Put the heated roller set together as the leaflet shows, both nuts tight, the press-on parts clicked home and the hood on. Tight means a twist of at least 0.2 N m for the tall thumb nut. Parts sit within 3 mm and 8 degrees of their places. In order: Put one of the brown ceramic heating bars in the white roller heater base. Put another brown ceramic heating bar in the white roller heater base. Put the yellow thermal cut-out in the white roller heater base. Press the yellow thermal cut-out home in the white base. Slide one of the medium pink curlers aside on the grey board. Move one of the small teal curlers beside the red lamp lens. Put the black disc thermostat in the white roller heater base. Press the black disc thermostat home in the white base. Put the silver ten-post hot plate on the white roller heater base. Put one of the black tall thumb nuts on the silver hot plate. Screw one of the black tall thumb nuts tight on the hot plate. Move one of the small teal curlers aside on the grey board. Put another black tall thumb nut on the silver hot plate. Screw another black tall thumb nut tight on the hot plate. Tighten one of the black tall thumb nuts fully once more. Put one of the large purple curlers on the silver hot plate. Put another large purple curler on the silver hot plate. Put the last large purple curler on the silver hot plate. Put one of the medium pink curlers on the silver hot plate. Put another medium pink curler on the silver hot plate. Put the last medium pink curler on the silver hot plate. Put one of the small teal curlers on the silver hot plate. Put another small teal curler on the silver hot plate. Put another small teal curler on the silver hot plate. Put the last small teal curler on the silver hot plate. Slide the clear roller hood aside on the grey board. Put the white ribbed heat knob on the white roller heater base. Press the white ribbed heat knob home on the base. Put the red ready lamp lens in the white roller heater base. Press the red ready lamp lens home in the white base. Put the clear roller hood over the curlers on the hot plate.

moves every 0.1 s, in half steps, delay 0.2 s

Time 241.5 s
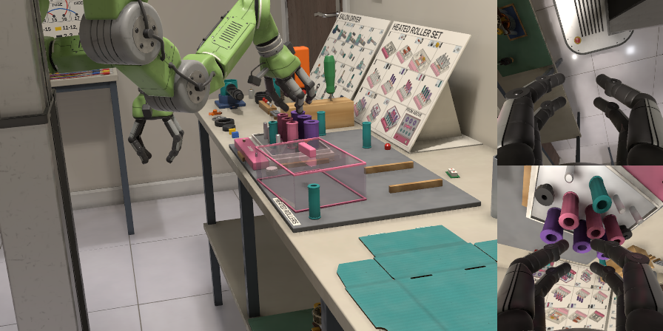C517 R527588642534588532432500574027t518478647i518522647m482522647r482479646e468559561 L443611628500600500400500505040t518528647i518472647m482472647r482528647e367543631

R608504513
R605504513
R591510511
R573514509
R542520504
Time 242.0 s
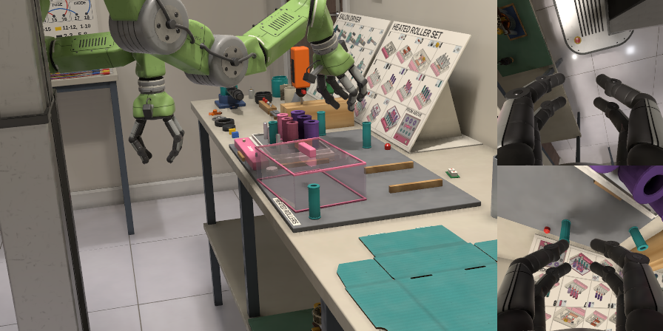C517 R558589647534589532432499574027t518478647i518521647m482522647r482479646e486549571 L444611628500600500400500505040t518528647i518472647m482472647r482528647e367543631

R514522499
R499514498
R496504498
hold
hold
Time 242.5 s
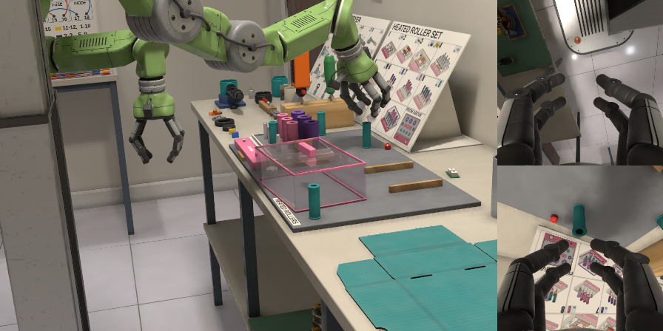C517 R569594648534588532432500574027t518478647i518521647m482522647r482479646e492544574 L444611628500600500400500505040t518528647i518472647m482472647r482528647e367543631

R499510498
R499520498
R499524498
R499524498t500503500i500497500m500497500r500502500
R498518497500500500500t500505500i500495500m500495500r500505500
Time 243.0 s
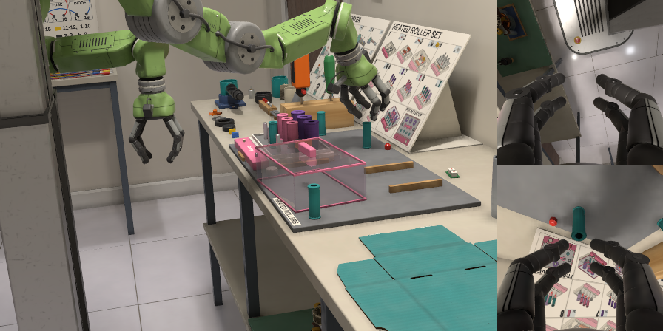C517 R568597648534588532432500574027t518478647i518521647m482522647r482479646e492545574 L444611628500600500400500505040t518528647i518472647m482472647r482528647e367543630

R498510497t500505500i500494500m500495500
Rt500502500i500499500m500499500r500502500
Rt500509496i500486494m500487495r500512495
R499500498t500518492i500475488m500476489r500523489
Rt500519491i500473486m500475487r500524488
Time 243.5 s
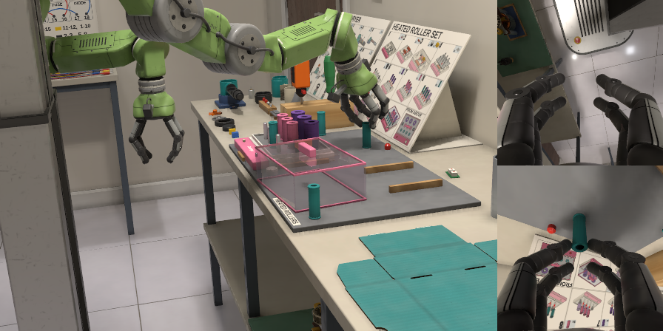C517 R568601648534588532432500574020t518482647i518518647m482517647r482483646e492546574 L444611628500600500400500505040t518528647i518472647m482472647r482528647e367543631

R499494498t500518493i500475489m500486493r500514494
R499480498t500516494i500478491m500489495r500511496
R493460497t500515494i500479492m500491496r500509497
R474436499500498500500t500513495i500481493m500492497r500507497
R453420499t500511496i500484494m500495498r500504498
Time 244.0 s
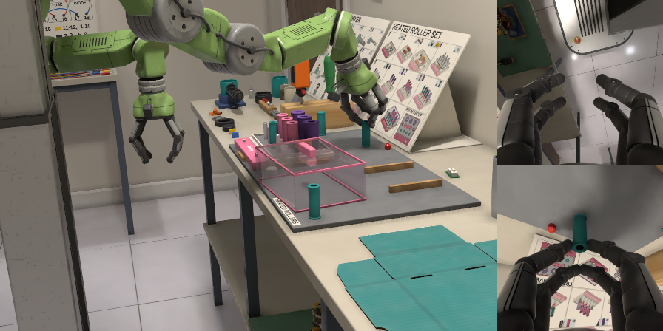C517 R568599648534588532432500574015t518484646i518516646m482506642r482494642e492545574 L444611628500600500400500505040t518528647i518472647m482472647r482528647e367543630

R430424501500496500500t500509496i500487495m500497499r500502499
R408438502498494501500t500508497i500489496m500499500r500499500
R396454503498492501500t500507498i500491497m500501501r500498501
R392464504500492500500t500506498m500502501
R391470502498492501500i500492498r500499501
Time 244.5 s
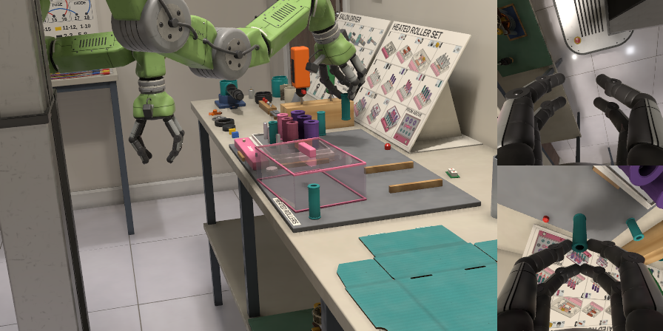C517 R553582649534588533430500571016t518484646i518516646m482506643r482493643e484548572 L444611628500600500400500505040t518528647i518472647m482472647r482528647e367543630

R389474503498492501500t500506498i500493498m500502500r500498501
R389484503500492503500t500505498i500494498m500502501r500497501
R394498503500494503500i500494498m500503501
R415522502498496501500t500504498
R441544500498496501500t500505498m500501500
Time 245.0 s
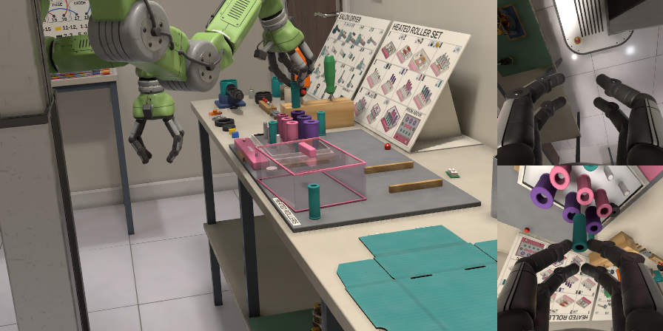C517 R521574650531588536425500566017t518483647i518517647m482509644r482490644e467553566 L443611628500600500400500505040t518528647i518472647m482472647r482528647e367543630

R470546499t500506498i500492497m500498499r500502499
R490534500501498502500t500509497i500488496m500495498r500505498
R499518498i500487496m500494498r500506498
Rt500510496i500487495m500495498r500505498
Rt500509497i500488496m500498499r500502499
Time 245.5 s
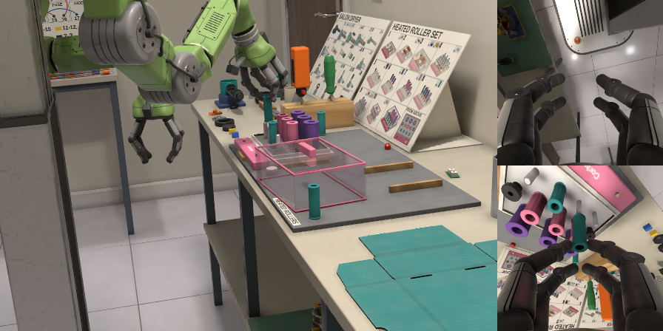C517 R510583651530588536423500564016t518484646i518516647m482508644r482492643e463557563 L443611628500600500400500505040t518528647i518472647m482472647r482528647e367543631

Rt500508497i500489496m500499500r500500501
Rt500506498i500491497m500501501r500498501
R499504496i500492497m500502501r500498501
R499512496t500505499i500493498m500502501r500498501
R499524496i500494498m500503501r500497501
R500532497t500505499m500503501
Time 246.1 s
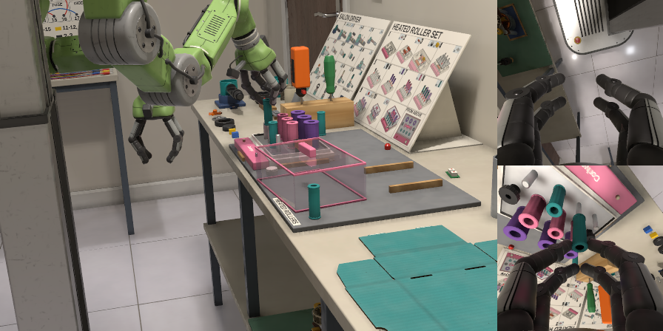C517 R510585650530588536423500564017t518483647i518516647m482508644r482491644e463557562 L443611628500600500400500505040t518528647i518472647m482472647r482528647e367543630

R500538497t500504499i500495499m500503501r500497501
R502536499t500503499i500496499m500503501r500497501
R502528499i500497499m500503501r500497501
R499516498t500502499i500497499
Rt500501500i500499500m500499500r500501500
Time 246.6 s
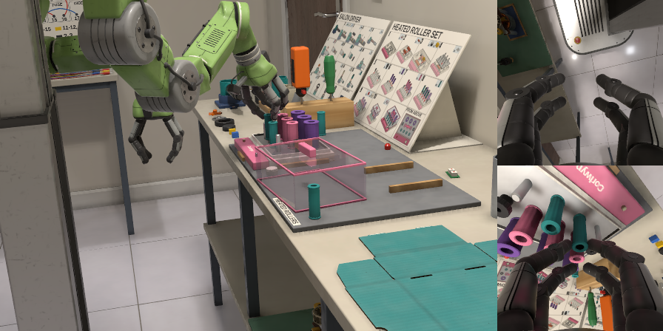C517 R510594650530588536423500564018t518483647i518517647m482512646r482487646e462559560 L443611628500600500400500505040t518528647i518472647m482472647r482528647e367543631

Rt500499500i500501500
Rt500499500m500500499r500500499
Rt500498500i500502500m500502500r500498500
Rt500497500i500502500m500503500r500497500
Rt500496500i500504500m500506501r500495501
Ri500502500m500507501r500494501
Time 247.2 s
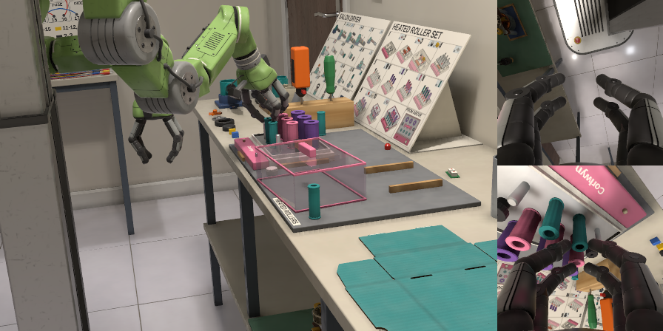C517 R510595650530588536423500564023t518480647i518519647m482513645r482486645e462560560 L443611628500600500400500505040t518528647i518472647m482472647r482528647e367543630

Rt500499500
Rt500500499i500501499m500504500r500496500
Rt500499499m500504500r500496500
hold
Ri500501500
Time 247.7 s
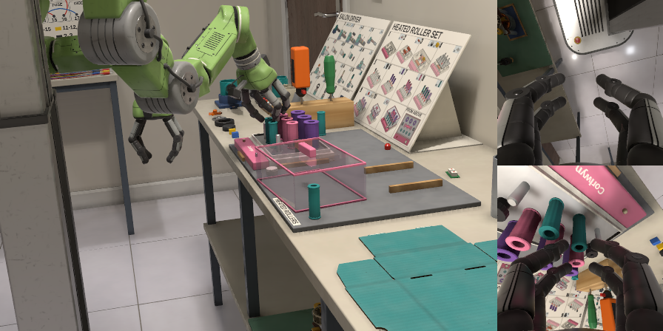C517 R510595650530588536423500564027t518478647i518522647m482520646r482480646e462560560 L443611628500600500400500505040t518528647i518472647m482472647r482528647e367543630

R502496499t500501500i500499500m500500501r500500501
R502484499t500504499i500494499m500494499r500506499
R505472504t500501500i500499500m500499500r500501500
R524466522500498500500i500501500
R546468543500496500500
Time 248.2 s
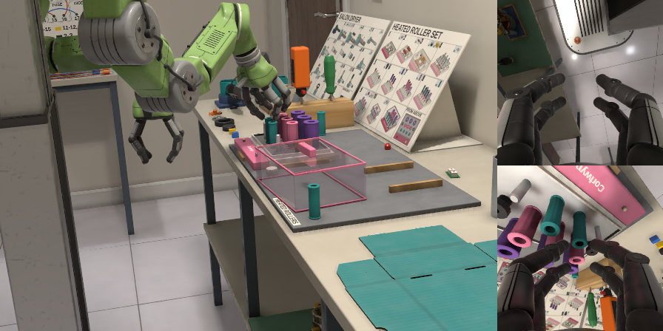C517 R510593650530588536423500564024t518479646i518520646m482520646r482480646e462559560 L443611628500600500400500505040t518528647i518472647m482472647r482528647e367543630

R562482559500494500500
R569496569500492500500
R572504569500492500500
R572504569503492500500
R571502567502492499500
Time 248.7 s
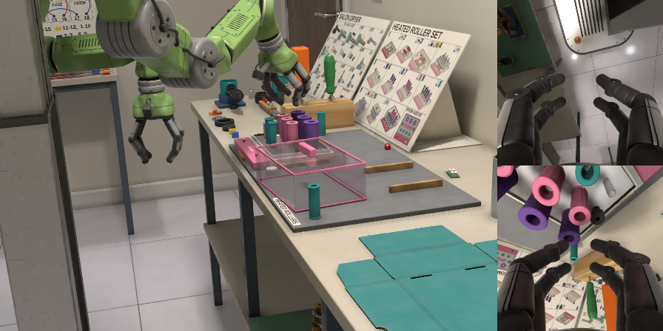C517 R527588667527589537419500559027t518478646i518522646m482521646r482479646e474548578 L444611628500600500400500505040t518528647i518472647m482472647r482528647e367543631

R566504564502492499500
R556510554503494498500
R542516541503496498500
R522518521
R506518505
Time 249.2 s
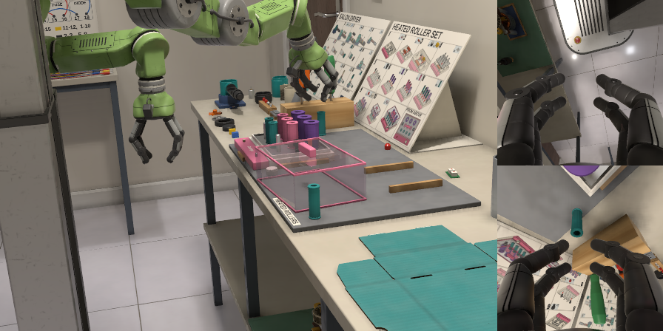C517 R543591684525589539416500554027t518478646i518522646m482521646r482479646e487530594 L444611628500600500400500505040t518528647i518472647m482472647r482528647e367543631

hold
R498502497
hold
hold
R499510496
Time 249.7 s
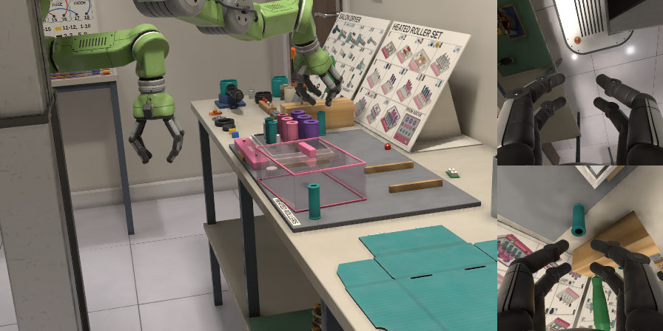C517 R544594685525588540416500554027t518478646i518522646m482521646r482479646e488529595 L444611628500600500400500505040t518528647i518472647m482472647r482528647e367543631

R499520496
R499524496
R499522496t500502500i500498500m500498500r500502500
R498520497t500505500i500496500m500496500r500504500
R499510498i500496500m500496500r500504500
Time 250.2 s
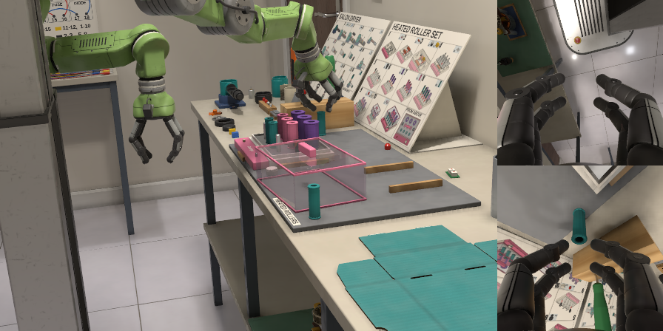C517 R544599684525588539416500554027t518479646i518521646m482521646r482479646e488529595 L444611628500600500400500505040t518528647i518472647m482472647r482528647e367543631

R499502498t500504500i500496500m500496500r500504500
R498502497t500505499i500493498m500493498r500507498
Rt500515494i500478491m500479491r500521491
Rt500523488i500467482m500469483r500531483
Rt500519490i500472486m500479489r500521489
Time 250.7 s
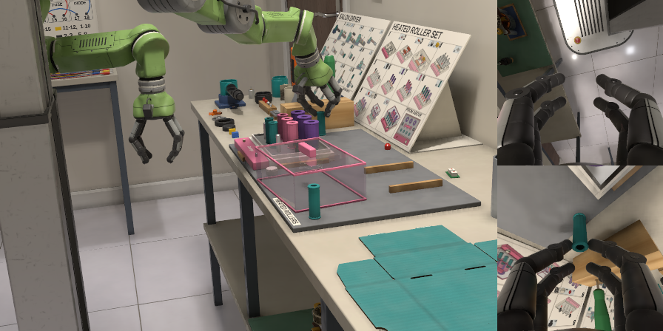C517 R544601684526588540416500554017t518484646i518517646m482510644r482490644e489529595 L444611628500600500400500505040t518528647i518472647m482472647r482528647e367543631

Rt500518493i500474489m500486494r500514494
R498488497t500514494i500478491m500490496r500510496
R496474498t500513495i500479492m500491497r500509497
R480460502t500512496i500482493m500493497r500507497
R449450507500504500500t500510496i500484494m500496498r500504498
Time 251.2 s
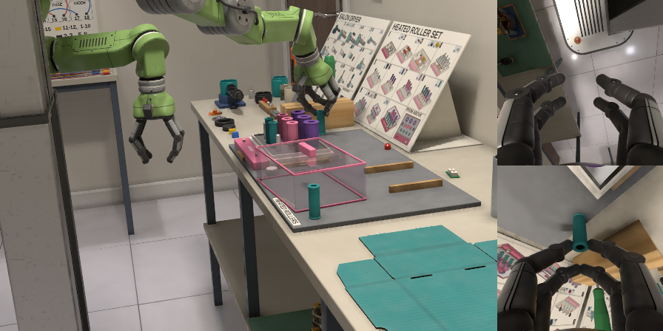C517 R544599684526588540416500554016t518485646i518517646m482506643r482494643e488530595 L444611628500600500400500505040t518528647i518472647m482472647r482528647e367543631

R422450502500506500500t500509497i500487495m500498499r500502499
R407458493500506500500t500507497i500489496m500501500r500499500
R402466477500508500500t500506498i500491497m500502501r500498501
R408466458498508501500t500505498i500492498m500502501r500498501
R424468439498508501500e454546449
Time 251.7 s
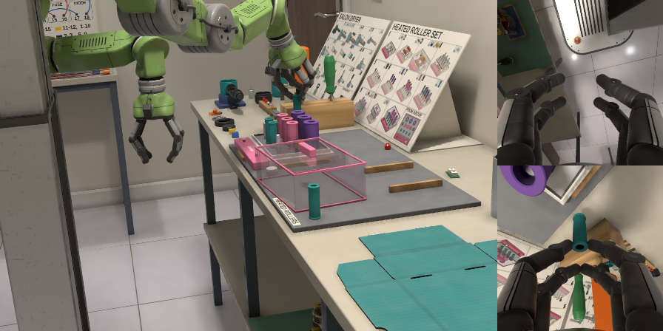C517 R524587683528588539419500558017t518484646i518517646m482507643r482493643e475540589 L443611628500600500400500505040t518528647i518472647m482472647r482528647e367543631

R440470423498508501500e461548442
R456478418498506501500i500492497m500501500r500499500
R472488427498506501500
R484504447m500501500r500499500
R493518473498502501500
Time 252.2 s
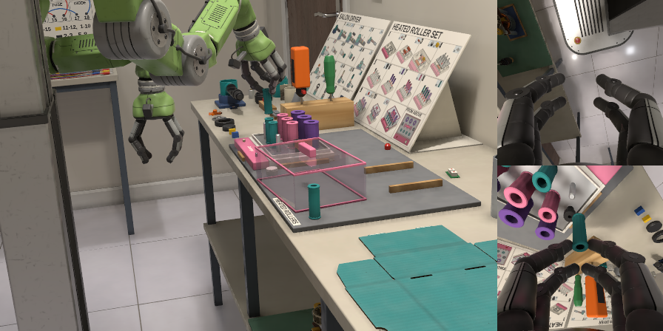C517 R509580666530588537422500563017t518484646i518517647m482509644r482491644e466550576 L444611628500600500400500505040t518528647i518472647m482472647r482528647e367543631

R499518491t500506498i500490497m500499500r500501500
Rt500507498i500489496m500498499r500502499
Rm500497499r500503499
R499500498m500498500r500502500
Rt500506498i500491497m500500501r500500501
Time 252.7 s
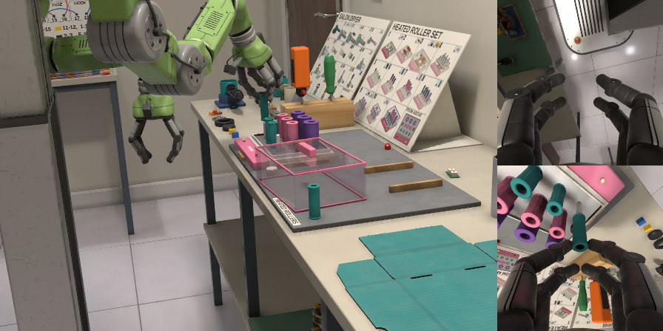C517 R508583661530588536423500564017t518484647i518517647m482508643r482492643e464553570 L443611628500600500400500505040t518528647i518472647m482472647r482528647e367543630

R499502496t500505499i500493498m500502501r500498501
R499506496t500504499i500494498m500504501r500496501
R500516497t500503499i500495499m500504501r500496501
R499528498i500496499m500504501r500496501
R500536497t500502499i500497499m500503501r500497501
